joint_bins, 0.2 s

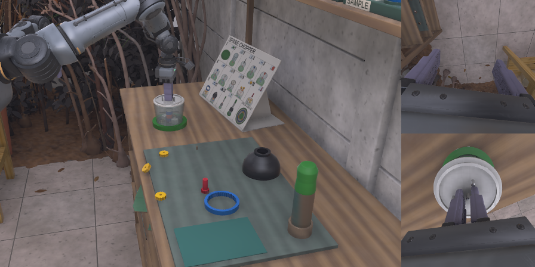R joints -47 127 17 84 -57 28 28, 485 -543 117, 0 0 -100, -100 9 0, 14. L joints 63 -20 -10 41 -1 -106 23, 666 -11 140, 0 0 -100, 0 100 0, 94. Torso joints 733. Base. Camera -1030 -706 716, 89 2 -45, 3 -100 0

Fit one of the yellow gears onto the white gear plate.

140 127 125 133 120 130 127 111 128 128 128 129 128 128 128 255 128 128 128 128
